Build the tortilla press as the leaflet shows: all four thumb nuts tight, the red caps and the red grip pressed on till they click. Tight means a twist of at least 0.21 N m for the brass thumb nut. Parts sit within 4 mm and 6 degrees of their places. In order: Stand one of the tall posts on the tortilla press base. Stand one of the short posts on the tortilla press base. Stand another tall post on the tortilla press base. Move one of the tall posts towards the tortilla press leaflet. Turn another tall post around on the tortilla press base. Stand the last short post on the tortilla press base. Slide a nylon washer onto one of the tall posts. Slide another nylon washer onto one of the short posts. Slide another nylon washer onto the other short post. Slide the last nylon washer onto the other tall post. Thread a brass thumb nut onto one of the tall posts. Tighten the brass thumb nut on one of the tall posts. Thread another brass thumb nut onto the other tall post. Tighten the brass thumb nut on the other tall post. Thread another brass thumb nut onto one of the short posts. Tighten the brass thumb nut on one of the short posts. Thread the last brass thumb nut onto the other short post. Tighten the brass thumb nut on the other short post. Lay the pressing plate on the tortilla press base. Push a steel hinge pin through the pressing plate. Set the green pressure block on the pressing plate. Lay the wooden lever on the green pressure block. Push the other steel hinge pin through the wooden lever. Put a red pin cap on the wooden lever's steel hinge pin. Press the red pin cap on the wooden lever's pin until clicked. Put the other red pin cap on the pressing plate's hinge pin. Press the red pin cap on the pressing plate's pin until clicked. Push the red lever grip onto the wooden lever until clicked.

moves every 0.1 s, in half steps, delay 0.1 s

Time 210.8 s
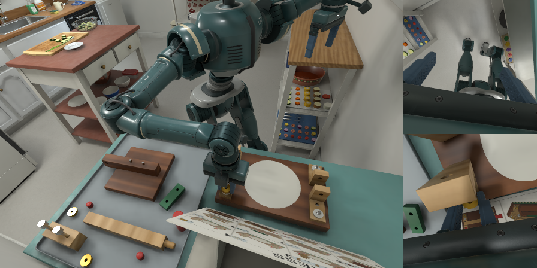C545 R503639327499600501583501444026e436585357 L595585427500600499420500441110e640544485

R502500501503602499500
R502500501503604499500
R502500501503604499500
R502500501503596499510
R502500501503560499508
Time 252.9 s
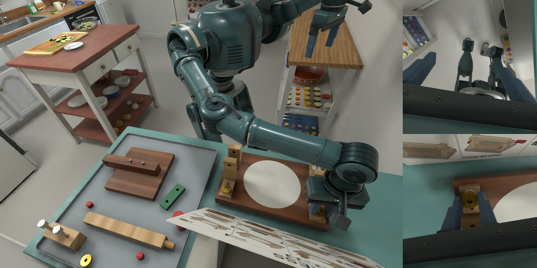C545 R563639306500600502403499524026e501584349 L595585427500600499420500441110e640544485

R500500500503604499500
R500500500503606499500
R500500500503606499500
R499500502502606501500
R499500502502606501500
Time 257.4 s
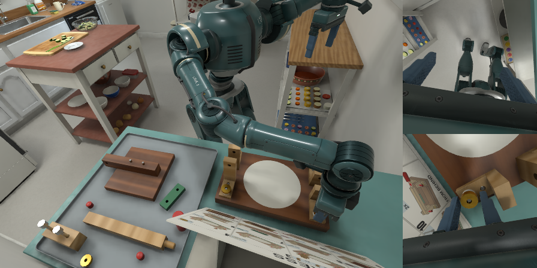C545 R563640307502600501530499595034e500587349 L595585427500600499420500441110e640544485

R499500502497398501500
R498500499497396501500
R500500500498396499500
R500500500500398500500
R500500500500398500500
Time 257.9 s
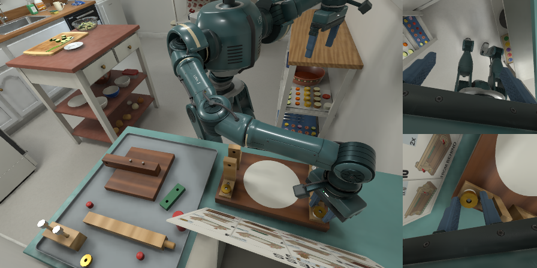C545 R562640307501600502446499584034e501585349 L595585427500600499420500441110e640544485

R500500500498396499500
R498500499497404501500
R498500499499440502500
R500500500500480500500
hold
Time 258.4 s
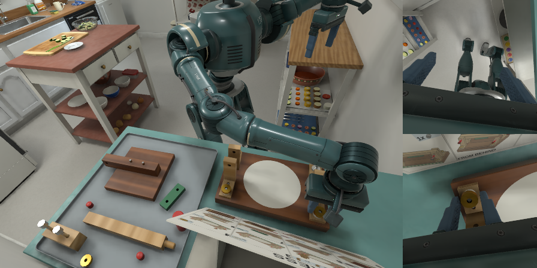C545 R562640307499600502406499533034e502584349 L595585427500600499420500441110e640544485

R500500500
hold
R500500500500500500486
hold
hold
R500500500
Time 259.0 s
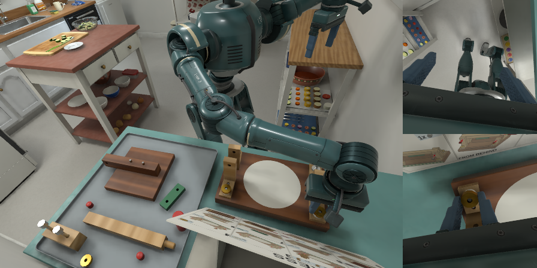C545 R563640307500600502406499533027e501584349 L595585427500600499420500441110e640544485

hold
hold
R500500500500542500504e499512502
R500500500502584501500
R500500500503598499500
R500500500503600499500
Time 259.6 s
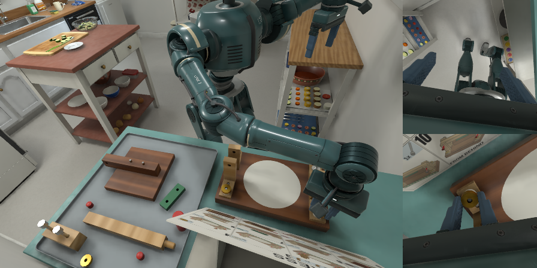C545 R563640307500600502433499574027e501586349 L595585427500600499420500441110e640544485

R500500500502600501500
R500500500502600501500
R502500501500600500500
R502500501501600498500
R502500501503600499500
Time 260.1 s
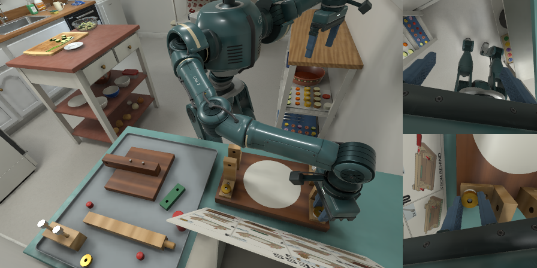C545 R563640306502600500522500598026e500587349 L595585427500600499420500441110e640544485

R500500500503600499500
R500500500503600499500
R500500500503600499500
R500500500503600499500
R500500500503600499500
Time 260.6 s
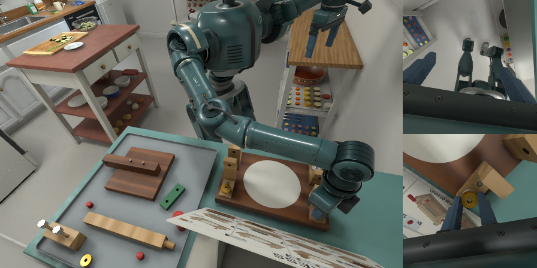C545 R563640306501600499592500539026e500588349 L595585427500600499420500441110e640544485

R500502500501600498500
R500502500501600498500
R500502500503600499500
R500502500503592499510
R500502500501558498508
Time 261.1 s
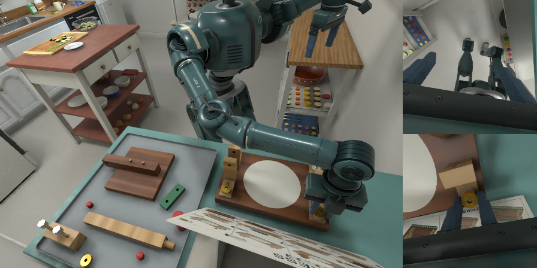C545 R562640306500600498587499450032e501589350 L595585427500600499420500441110e640544485

R500500500500520500500
hold
R500498500500494500500
R500500500500466500500
R500500500498436499500
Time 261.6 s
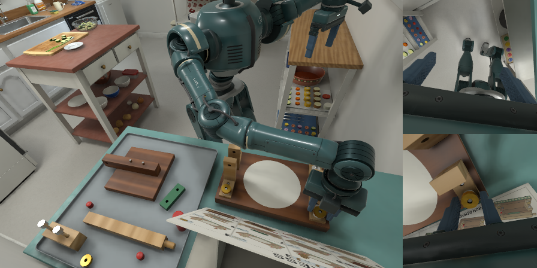C545 R562640306500600498587499452034e501589350 L595585427500600499420500441110e640544485

R500498500498422499500
R500498500500420500500
R500500500499420502500
R502500501497424501500
R502498501498452499500
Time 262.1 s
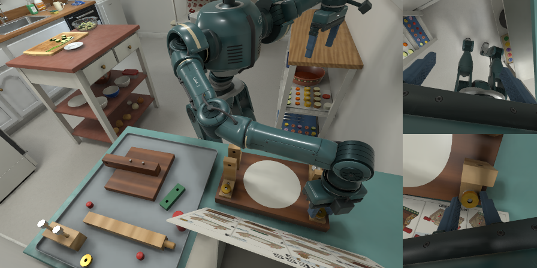C545 R563640306501600499597499523034e500588349 L595585427500600499420500441110e640544485

hold
hold
hold
R500500500500500500486
hold
hold
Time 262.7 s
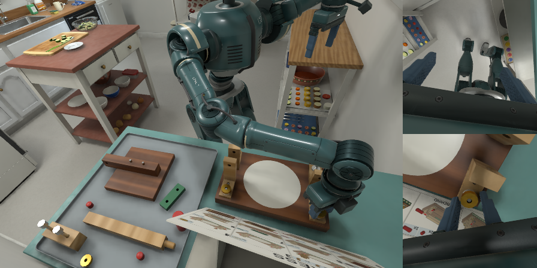C545 R562639306501600499595499530027e500588349 L595585427500600499420500441110e640544485

hold
hold
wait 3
R502500501502544501500e506510505
R502500501503588499500
R502500501503604499500
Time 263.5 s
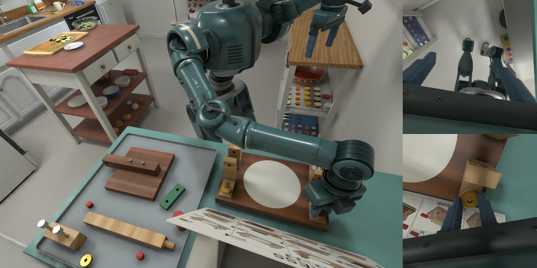C545 R562639306501600498600499499026e501589350 L595585427500600499420500441110e640544485

R502500501503602499500
R502500501501586498500
R502500501501568498500
R502500501501562498500
R502500501500556500500
